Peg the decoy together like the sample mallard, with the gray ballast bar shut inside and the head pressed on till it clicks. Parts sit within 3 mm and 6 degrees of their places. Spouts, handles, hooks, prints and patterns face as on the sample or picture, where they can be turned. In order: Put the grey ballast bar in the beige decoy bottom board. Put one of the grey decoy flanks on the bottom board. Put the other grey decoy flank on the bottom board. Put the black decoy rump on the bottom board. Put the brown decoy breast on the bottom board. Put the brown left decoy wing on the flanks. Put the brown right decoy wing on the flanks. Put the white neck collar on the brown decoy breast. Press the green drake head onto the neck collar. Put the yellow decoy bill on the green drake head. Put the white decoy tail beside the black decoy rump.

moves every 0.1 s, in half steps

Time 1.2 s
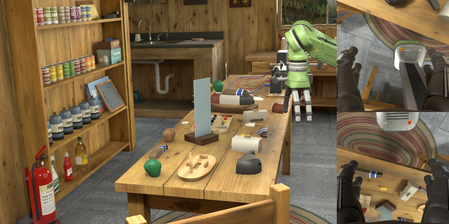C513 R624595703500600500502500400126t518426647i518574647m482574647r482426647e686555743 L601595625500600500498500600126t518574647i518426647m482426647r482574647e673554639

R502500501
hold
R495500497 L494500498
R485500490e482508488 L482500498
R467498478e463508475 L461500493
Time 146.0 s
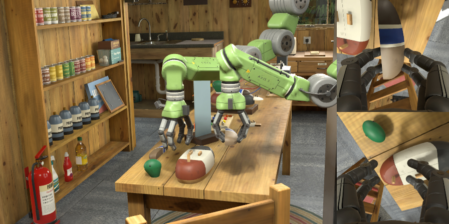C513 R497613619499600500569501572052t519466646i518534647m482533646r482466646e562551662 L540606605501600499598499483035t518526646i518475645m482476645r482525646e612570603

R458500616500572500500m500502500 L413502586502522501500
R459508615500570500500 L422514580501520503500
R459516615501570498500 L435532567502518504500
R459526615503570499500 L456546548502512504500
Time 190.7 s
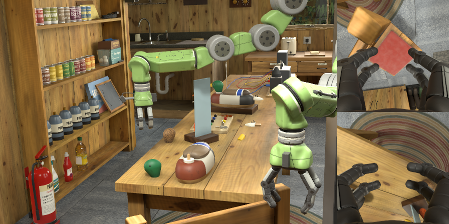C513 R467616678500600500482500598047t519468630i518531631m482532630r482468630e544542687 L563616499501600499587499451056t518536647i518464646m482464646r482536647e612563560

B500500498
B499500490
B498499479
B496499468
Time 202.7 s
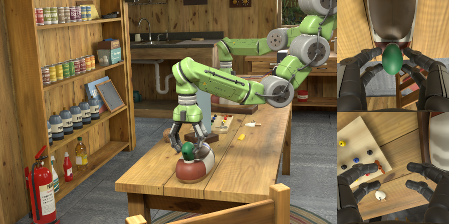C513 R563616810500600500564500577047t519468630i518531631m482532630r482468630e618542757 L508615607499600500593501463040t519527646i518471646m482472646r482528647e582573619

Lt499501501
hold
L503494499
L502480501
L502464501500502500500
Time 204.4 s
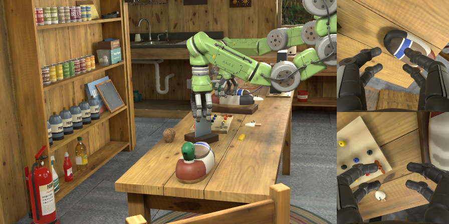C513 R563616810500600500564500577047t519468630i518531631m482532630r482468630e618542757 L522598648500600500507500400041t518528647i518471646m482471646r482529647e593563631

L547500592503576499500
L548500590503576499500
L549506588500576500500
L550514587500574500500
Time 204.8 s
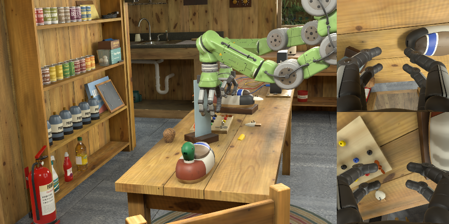C513 R563616810500600500564500577047t519468630i518531631m482532630r482468630e618542757 L531599665500600500459500409041t518528647i518471646m482471646r482529647e598562635

L553526586503574499500
L556540586503576499500
L557556584501576498500
L557566584501574498500
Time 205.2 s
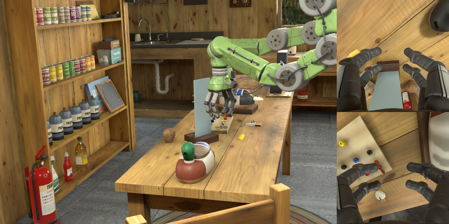C513 R563616810500600500564500577047t519468630i518531631m482532630r482468630e618542757 L542606684500600500417500444041t518528647i518471646m482471646r482529647e601565639

L560574583503574499500
L562576580502576501500
L565570580502576501500
L564560577503574499500
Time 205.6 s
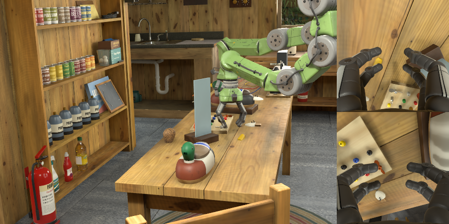C513 R563616810500600500564500577047t519468630i518531631m482532630r482468630e618542757 L557623704500600498400500504041t518528647i518471646m482471646r482529647e604570644

L560544569503566499500
L551532556503556499500
L535518538503538499500
L517508518503520499500
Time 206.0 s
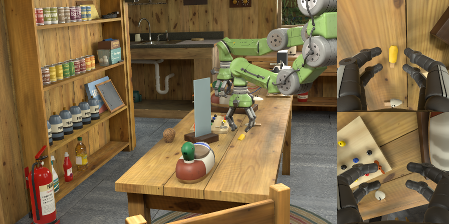C513 R563617811500600500564500577047t519468630i518531631m482532630r482468630e618542757 L567631716500600499410501544041t518528647i518471646m482471646r482529647e605571649

L507500504t500501500
hold
hold
L499500497
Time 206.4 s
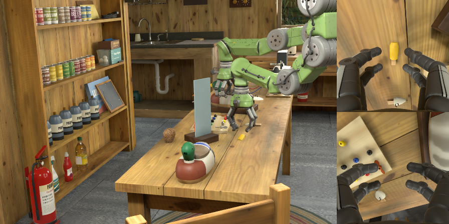C513 R563616810500600500564500577047t519468630i518531631m482532630r482468630e618542757 L568631717500600500411501546042t518529647i518471646m482471646r482529647e605571650

hold
Lt500506502i500494502m500494502r500506502
Lt500521504i500479504m500479504r500521504
Lt500533502i500465502m500464502r500536502
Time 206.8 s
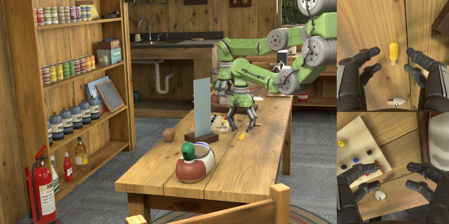C513 R563616810500600500564500577047t519468630i518531631m482532630r482468630e618542757 L568631717500600500411501546049t518532648i518468647m482468647r482532648e605571650

Lt500537498i500463498m500462498r500538498
Lt500525496i500474496r500526496
Lt500513497m500487497
hold
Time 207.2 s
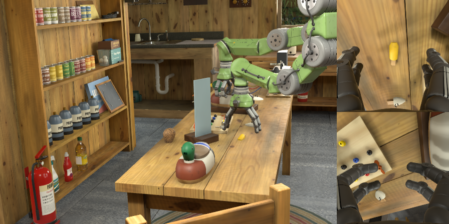C513 R563616810500600500564500577047t519468630i518531631m482532630r482468630e618542757 L568631717500600500411500546126t518573647i518428647m482428647r482572647e605571650

hold
L499498497500502500500t500494500i500503500m500502500r500498500
L498498499502502501500t500487500i500509500m500508500r500492500
Li500512500m500512500r500489500
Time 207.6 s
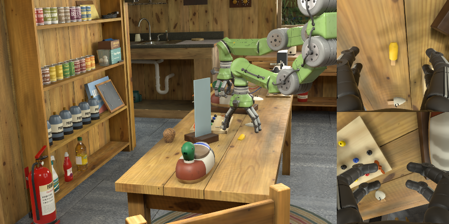C513 R563616810500600500564500577047t519468630i518531631m482532630r482468630e618542757 L568631717500600500412500547121t518568647i518430647m482429647r482570647e605571650

Lt500491499i500511499m500511499r500490499
Lt500494499i500511499m500510499r500490499
Lt500495500i500512500m500511500r500490500
Lt500495500i500513500m500512500r500488500
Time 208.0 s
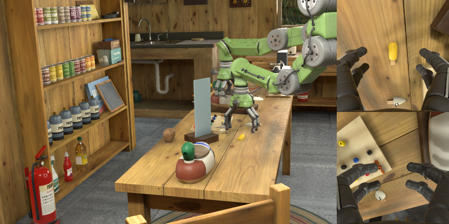C513 R563616810500600500564500577047t519468630i518531631m482532630r482468630e618542757 L568631717500600500412500547096t518557647i518445646m482444646r482557647e605571649

Lt500495500i500513497m500513500r500488500
Lt500493500i500513492m500512495r500489497
L501500498t500492500i500513486m500512490r500488491
L501504498t500492500i500512488m500513485r500487486
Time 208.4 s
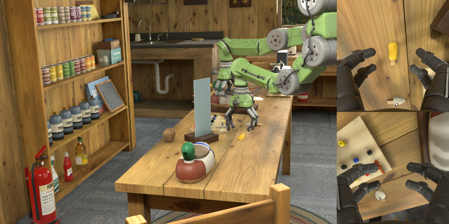C513 R563616810500600500564500577047t519468630i518531631m482532630r482468630e618542757 L568631717500600500412500547070t518549647i518463639m482460642r482541644e605571649

L501512498t500491496i500511492m500511489r500488487
L501528498t500491492i500504497m500510494r500490492
L501542498t500491488i500502499m500503498r500497497
L499550497t500489488i500503500m500504499r500497499
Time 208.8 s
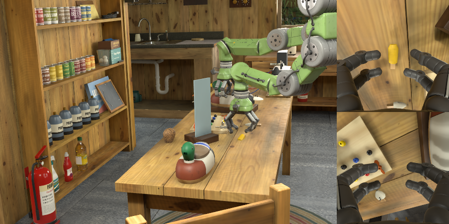C513 R563616810500600500564500577047t519468630i518531631m482532630r482468630e618542757 L568637718500600500412500547050t518537639i518472631m482472631r482528631e605572650

L499548497t500490492r500497500
L499534497t500492496i500503500
L502518497t500501502i500502499m500503499r500497499
L501506498i500506498m500506498r500494498
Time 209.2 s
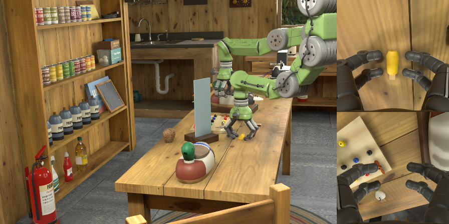C513 R563616810500600500564500577047t519468630i518531631m482532630r482468630e618542757 L567644718500600500412500547037t518527631i518475631m482475631r482526631e605573650

Lt500498500i500501500m500501500r500499500
L502504497t500497499i500499501m500499501
Lt500496499i500502501m500501501r500498501
Lt500495500i500505501m500504501r500495501
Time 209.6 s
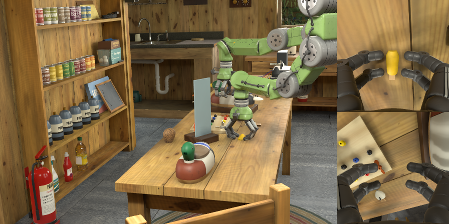C513 R563616810500600500564500577047t519468630i518531631m482532630r482468630e618542757 L568644718499600500412499547033t518526631i518477630m482477630r482524630e605573650

Lt500495500r500495500
Lt500495500i500505500m500505500r500495500
Li500505500m500505500r500495500
Lt500497500i500505500m500505500r500495500
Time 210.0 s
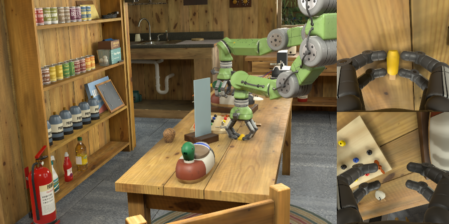C513 R563616810500600500564500577047t519468630i518531631m482532630r482468630e618542757 L568644718500600500412500547021t518519630i518483630m482482630r482517630e605573650

Lt500497500i500504500m500505500r500495500
Lt500496500i500505500m500499500r500501500
Lt500500499i500502499m500502499r500498499
Lt500498498i500505497m500505497r500495497
Lt500496497i500508496m500508496r500492496
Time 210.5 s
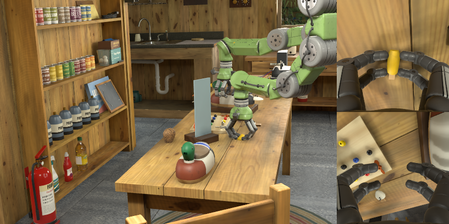C513 R563616810500600500564500577047t519468630i518531631m482532630r482468630e618542757 L568644718500600500412500547017t518519630i518485630m482484630r482516630e605573650

Lt500496498i500507497m500507497
hold
Lr500493497
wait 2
R504500491500498500500 L501498496
R511502481500496500500 L501492496
R527510456500490500500 L502478497
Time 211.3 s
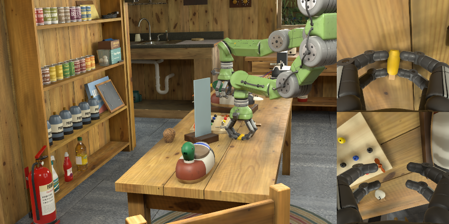C513 R564617808500600500562500578047t519468630i518531631m482532630r482468630e620544756 L568644718500600500412500547017t518519630i518485630m482484630r482516630e605573650

R541518431500484500500 L501462498
R557530408500478500500 L502444497
R562536397500474500500 L502430497
R565542392501472498500 L501432498
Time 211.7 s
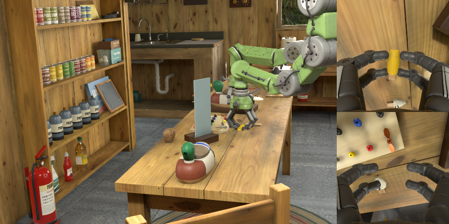C513 R576624789499600501548500588047t519468630i518531631m482532630r482468630e633555741 L568631717500600501412499547017t518519630i518485630m482484630r482516630e605572649

R564542394499472497500 L500446500
R556536405498476499500 L499470497
R546526420498480499500
R530516448498488499500
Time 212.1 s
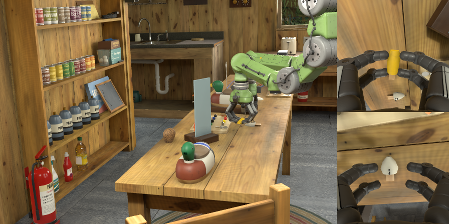C513 R586630772499600501534500594047t519468630i518531631m482532630r482468630e648562725 L568626717500600500412500547017t518519630i518485630m482484630r482516630e605570650

R518508473498494499500 L500500500
R507502490
hold
hold
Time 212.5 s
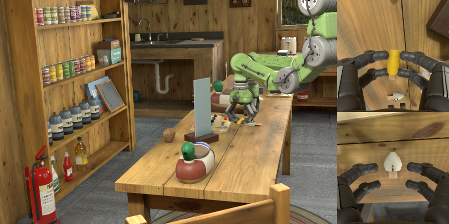C513 R588631769500600500532500595047t519468630i518531631m482532630r482468630e650563723 L568626718500600500412500547017t518519630i518485630m482484630r482516630e605570650

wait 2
R502498497
R501500496 L501500496
R501500496
hold
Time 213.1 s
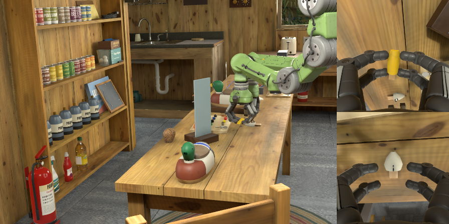C513 R588631769500600500532500595047t519468630i518531631m482532630r482468630e650563723 L568626717500600500412500547017t518519630i518485630m482484630r482516630e605570650

hold
R498502499
R497510501
R498526499
R500540500
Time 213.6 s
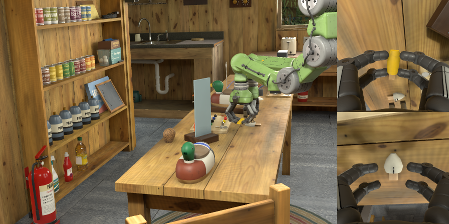C513 R587634769500600500532500595047t519468630i518531631m482532630r482468630e649564724 L568626717500600500412500547017t518519630i518485630m482484630r482516630e605570650

R501548498
R501548498 Li500508496m500506498r500493498
R499536497
R501522498
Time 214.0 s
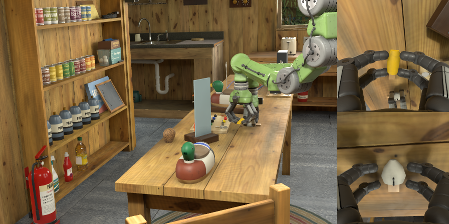C513 R587644769500600500532500595047t519468630i518531631m482532630r482468630e648567724 L568626717500600500412500547017t518519630i518485630m482484630r482516631e605570650

hold
R502504497m500500501
Rr500500501
Rt500502500i500498501m500498501r500502501
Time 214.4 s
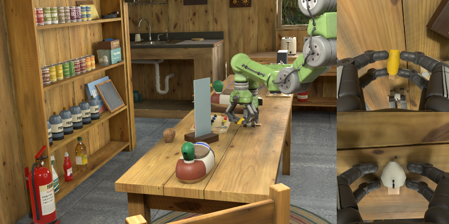C513 R587644769500600500532500595047t519468630i518531630m482531630r482468630e648567724 L568626717500600500412500547017t518519630i518485630m482484630r482516631e605570650

Rt500504501i500496501m500496501r500505501
Rt500504500i500495500m500495500
Rt500506500i500495500m500495500r500505500
Ri500495500m500495500r500505500
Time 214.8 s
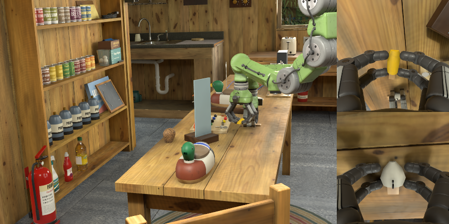C513 R587644769500600500532500595036t519474630i518526630m482527630r482473630e648567724 L568626717500600500412500547017t518519630i518485630m482484630r482516631e605570650

Ri500495500m500495500
Rt500502500i500495500m500501500r500499500
Rt500502500i500495500
Rt500502500i500495500
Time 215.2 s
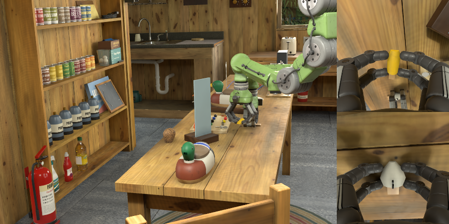C513 R587644769500600500532500595028t519477630i518521630m482527630r482473630e648567724 L568626717500600500412500547017t518519630i518485630m482484630r482516631e605570650

Rt500503501i500496501
Ri500501501
Rt500499500i500499500m500499501r500501501
Rt500500499i500496498m500496499r500504499
